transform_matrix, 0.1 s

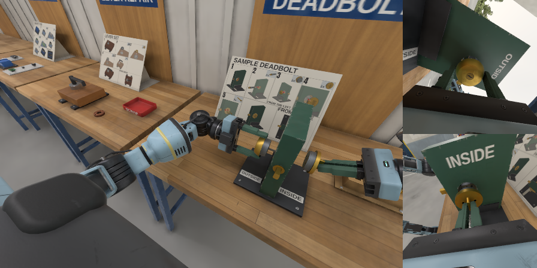R 566 -84 149, 1 92 -40, 100 -1 0, 6. L 566 78 140, -2 -100 1, 22 0 98, 62. Base. Camera 173 44 491, 65 39 -65, 52 -86 0
right matrix: 0.003 1.000 0.011 0.566 0.402 -0.011 0.916 -0.084 0.916 0.002 -0.402 0.149; gripper: 0.006
left matrix: 0.976 0.219 -0.019 0.566 -0.020 0.003 -1.000 0.078 -0.219 0.976 0.007 0.140; gripper: 0.062
base: 0.000 0.000 0.000

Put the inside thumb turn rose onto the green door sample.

right matrix: 0.003 1.000 0.011 0.566 0.400 -0.011 0.917 -0.084 0.917 0.002 -0.400 0.149; gripper: 0.001
left matrix: 0.976 0.218 -0.019 0.566 -0.021 0.005 -1.000 0.073 -0.218 0.976 0.010 0.141; gripper: 0.052
